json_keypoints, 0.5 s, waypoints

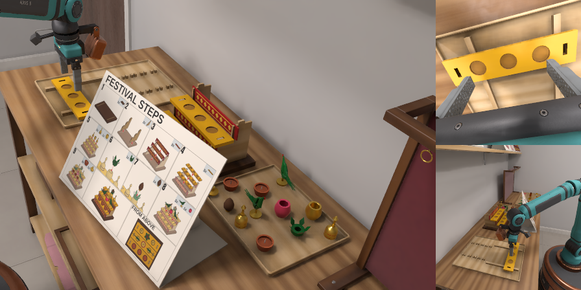R 410 550 849, 0 0 -100, -36 93 0, 110. Base. Camera 520 -745 1543, 23 78 -59, 97 -21 10
{"arm": {"points": [409.9, 550.3, 969.1, 433.5, 489.8, 849.1, 386.4, 611.0, 849.1]}, "base": [0.0, 0.0, 0.000]}

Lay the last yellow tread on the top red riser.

{"arm": {"points": [411.3, 550.9, 915.4, 435.0, 490.3, 795.4, 387.5, 611.3, 795.3]}, "base": [0.1, -0.1, 0.000]}
